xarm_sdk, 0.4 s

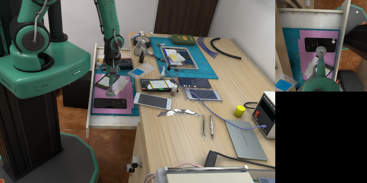R 160 290 54, -1 0 -100, -63 -78 0, 40. Camera 771 -365 744, -46 66 -59, 76 64 11
arm.set_servo_cartesian([160.0, 289.9, 53.6, 179.7, 0.3, -38.7])
arm.set_gripper_position(850)

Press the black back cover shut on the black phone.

arm.set_servo_cartesian([170.8, 281.5, 52.3, 179.5, -0.2, -39.2])
